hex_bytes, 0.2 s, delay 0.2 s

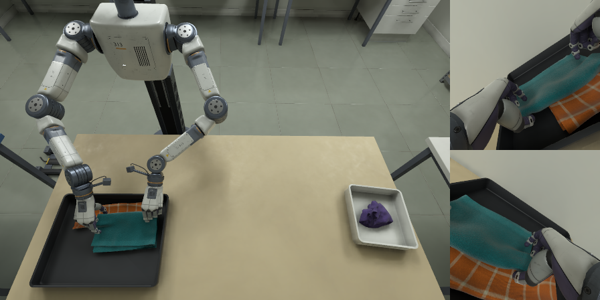R -485 949 256, 12 99 -8, 0 -8 -100, 41, tips 15 8 124, 15 86 125, 6 43 74, -10 40 66, -21 39 60. L -296 949 286, -13 94 -31, 0 31 95, 21, tips 15 -22 124, 15 -72 125, 7 -43 74, -10 -40 66, -21 -39 60. Base. Camera 992, 1 84 54, 100 -2 0

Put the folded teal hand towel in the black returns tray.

8118087A882A7EE8068558018128008007F180080080080080080080080080080080E7EE7AD7F37FB7FFC4780180D8008007F2801800800800800800800800800800800800800
